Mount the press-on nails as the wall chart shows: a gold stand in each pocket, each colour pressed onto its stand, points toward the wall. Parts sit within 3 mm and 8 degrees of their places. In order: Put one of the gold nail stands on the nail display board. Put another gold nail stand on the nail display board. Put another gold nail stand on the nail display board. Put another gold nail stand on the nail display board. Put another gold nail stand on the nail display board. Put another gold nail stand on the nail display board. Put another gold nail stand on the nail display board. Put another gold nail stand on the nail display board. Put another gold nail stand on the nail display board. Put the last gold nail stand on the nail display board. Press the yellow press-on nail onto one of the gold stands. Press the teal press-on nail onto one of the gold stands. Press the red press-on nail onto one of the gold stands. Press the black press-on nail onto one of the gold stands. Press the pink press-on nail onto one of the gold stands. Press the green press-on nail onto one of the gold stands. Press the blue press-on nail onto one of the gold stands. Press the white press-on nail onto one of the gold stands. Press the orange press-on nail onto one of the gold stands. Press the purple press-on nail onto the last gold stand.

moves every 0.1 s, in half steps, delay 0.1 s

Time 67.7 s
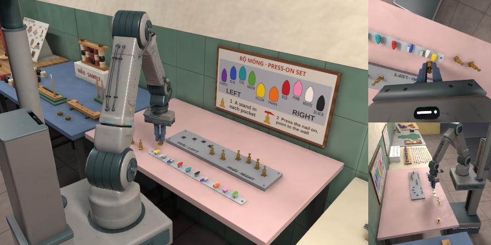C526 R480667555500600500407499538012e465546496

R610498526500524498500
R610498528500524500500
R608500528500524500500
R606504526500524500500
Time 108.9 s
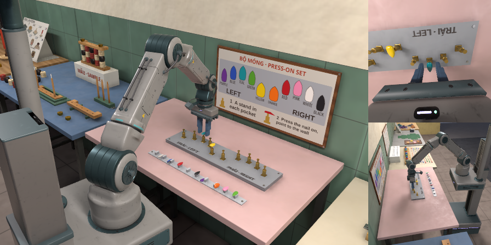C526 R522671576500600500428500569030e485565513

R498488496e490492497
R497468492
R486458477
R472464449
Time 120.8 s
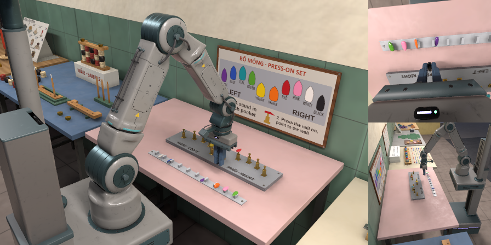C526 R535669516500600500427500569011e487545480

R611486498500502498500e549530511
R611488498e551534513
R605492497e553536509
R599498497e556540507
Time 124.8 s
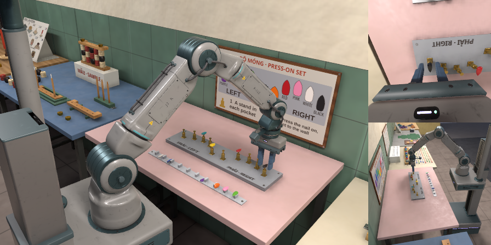C526 R574671515500600500427500569030e510561484

R490474495
R471464483
R445466469
R426476457
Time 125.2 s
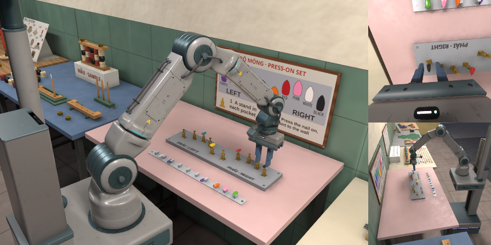C526 R569666512500600500427500569030e507557482

R416490452
R414502450500502500500
R414508452
R418520454
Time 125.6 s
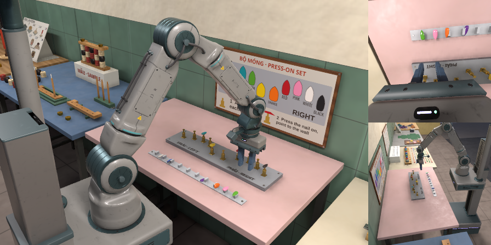C526 R551665502501600500428500569030e495547475

R424534457
R441544467
R466546479
R485538491
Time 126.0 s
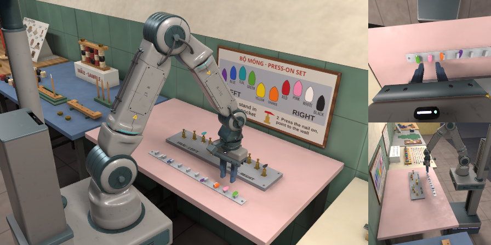C526 R537672494500600500428500569030e489543472

R496524498
R498512500
R500506500
hold
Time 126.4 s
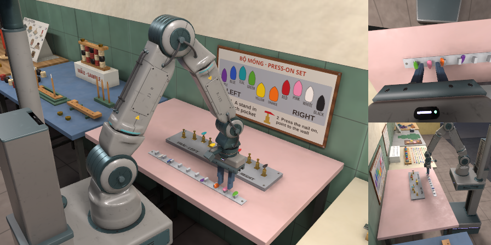C526 R536677493500600500428500569030e492544473

hold
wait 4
R502510502
R502518502
R502518502
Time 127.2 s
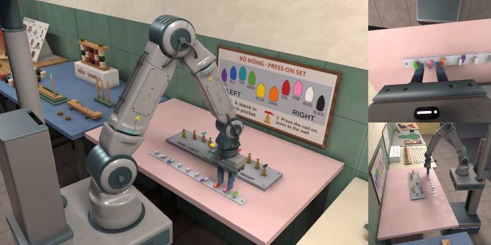C526 R536678493500600500428500569030e493545474

R500512500
R500508500
hold
hold
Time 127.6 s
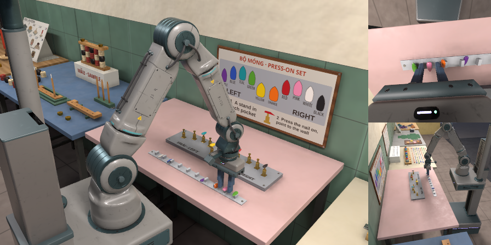C526 R536681494500600500428500569030e495547475

hold
R500498498500500500470
hold
R500500500
hold
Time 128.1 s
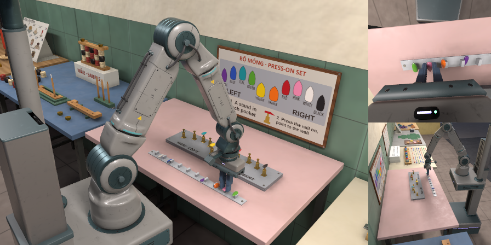C526 R536681494500600500428500569013e495547475

R504488504
R509468513
R521454534
R537454562
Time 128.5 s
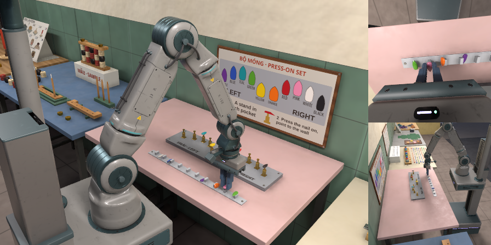C526 R537678495500600500428500569013e493545474

R551460581
R558470590
R560478594
R560484596
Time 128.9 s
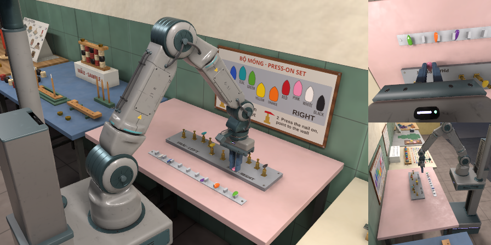C526 R547669510500600500428500569013e494548480

R558488592
R555494583
R542502566
R526512545
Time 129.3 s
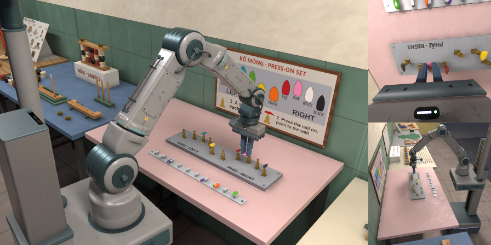C526 R558666528500600500428500569013e501557489

R514516523
R507514507
R502508500
hold
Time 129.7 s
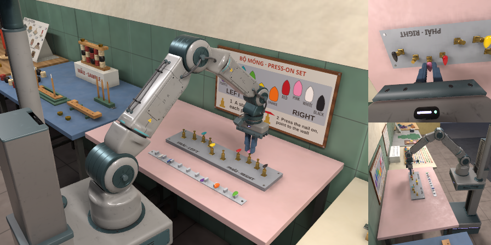C526 R564669536500600500428500569013e504562494

hold
hold
R500504498
R500510498
R500518498
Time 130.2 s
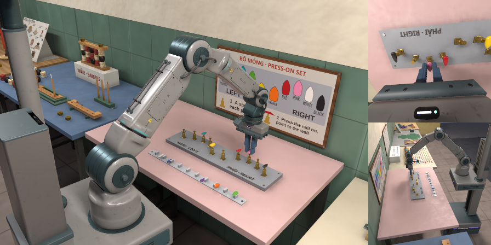C526 R564669536500600500428500569013e504562494

R500520500
R500518500
hold
hold
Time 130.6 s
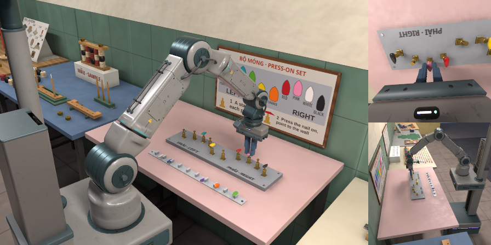C526 R564671536501600501428500569013e505563494

R498506500
R498494500
R500492500
hold
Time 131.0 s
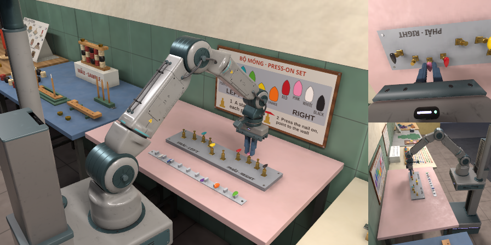C526 R563671536500600500428500569013e505562494

hold
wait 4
R500504500
R500508500
R500508500
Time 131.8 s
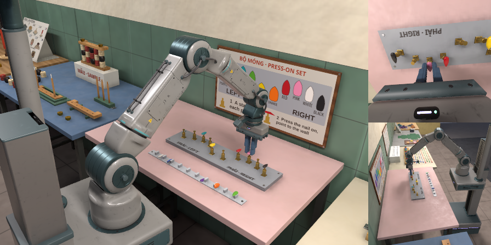C526 R564670536500600500428500569013e505562494

hold
hold
R500502500500498500525
hold
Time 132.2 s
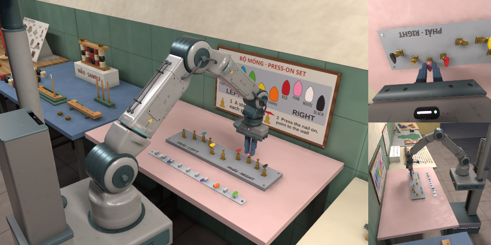C526 R564671536500600500428500569018e505562494

hold
hold
R498490498500502500500
R497472494500506500500
R493460485500514500500
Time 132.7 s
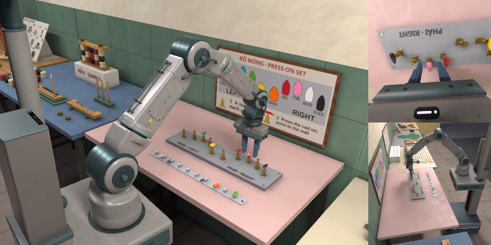C526 R563671536500600500428500569038e505562494

R490464473500524500500
R487478465500532500500
R485490463500534500500
R484496460500534502500
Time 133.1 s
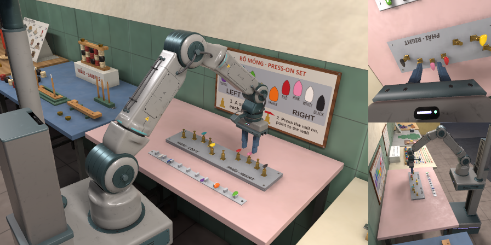C526 R562664532500600500437500578038e500557490

R484498460500536502500
R486502461498536500500
R485502463498536500500
R483502462500536500500
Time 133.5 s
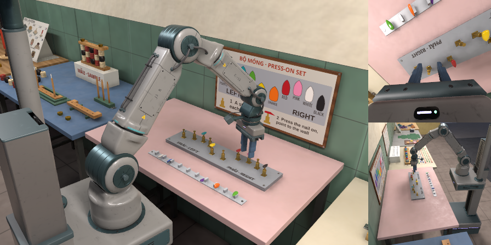C526 R558663522500600500463500593038e497553488

R484500460500536500500
R484502460500534500500
R486502461500534500500
R486502461500536500500
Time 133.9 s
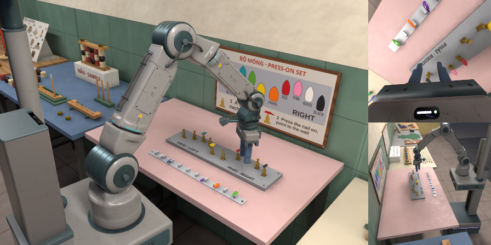C526 R555664514500600500489500599038e493550485

R485500463500536500500
R483500462500536500500
R484502460500536500500
R486502461500534500500
